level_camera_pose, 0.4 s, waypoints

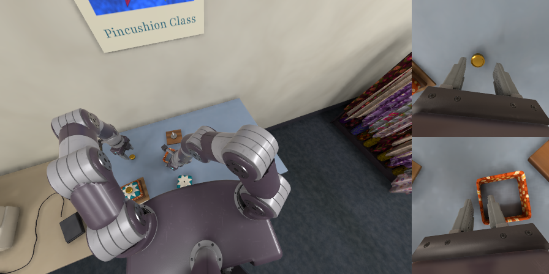R -205 846 333, -49 85 19, 35 0 94, 30. L -444 819 382, 0 100 1, 14 -1 99, 54. Base. Camera 876, 0 86 51, 100 0 0
R449711333451585519535500594030 L389705346500600501514499599054 B500500500

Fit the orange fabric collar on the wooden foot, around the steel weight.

R449712333451585519535500594000 L389705345
